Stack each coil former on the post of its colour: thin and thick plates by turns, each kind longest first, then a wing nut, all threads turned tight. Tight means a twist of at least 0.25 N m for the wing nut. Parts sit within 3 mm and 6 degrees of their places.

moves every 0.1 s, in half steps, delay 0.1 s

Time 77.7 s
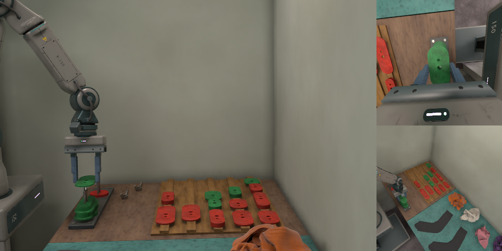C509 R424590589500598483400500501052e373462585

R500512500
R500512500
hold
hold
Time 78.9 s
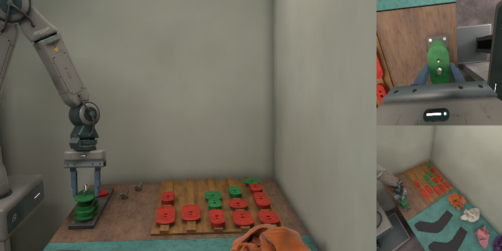C509 R424602589500599483400500501052e386466586

R500518500
R500508500
hold
hold
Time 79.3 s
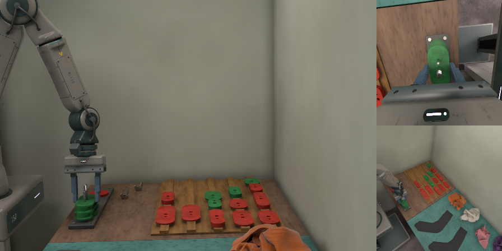C509 R424604589500599483400500501052e389467586

R500500500500500500500
hold
hold
hold
R500500500500500500510
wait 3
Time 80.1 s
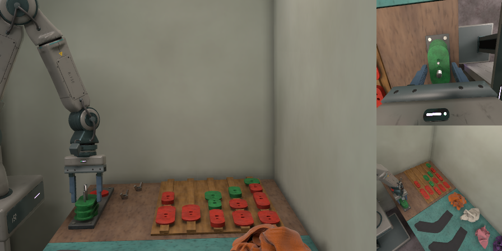C509 R424604589500599483400500501062e388467586

R500496500
R500488500
R502472499
R501448497
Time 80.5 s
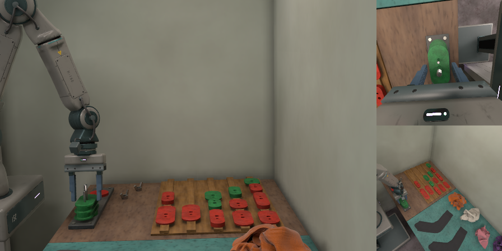C509 R424601589500598483400500501062e385465586

R505430502
R519422506
R544434515500508500500
R577464525498532501500
